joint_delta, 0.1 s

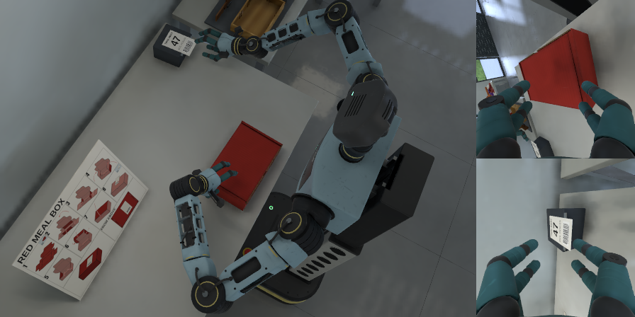R joints 89 57 -127 91 -12 -25 -63, 648 -328 140, 87 7 -48, -48 -4 -88, 50, tips 19 -33 131, 19 33 131, -19 33 131, -19 -33 131. L joints 44 60 -62 116 104 -70 -70, 343 105 155, -27 -61 -74, 30 68 -67, 75, tips 18 46 131, 19 -45 131, -19 -46 131, -19 46 131. Torso joints 741. Base. Camera 200 606 1594, 8 -38 -92, -88 -46 11

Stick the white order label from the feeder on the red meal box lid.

R273480670400155436735491t500505500i500495500m500495500r500505500 L500500500500500500499501t500499500i500500500m500500500r500500499 B500500500
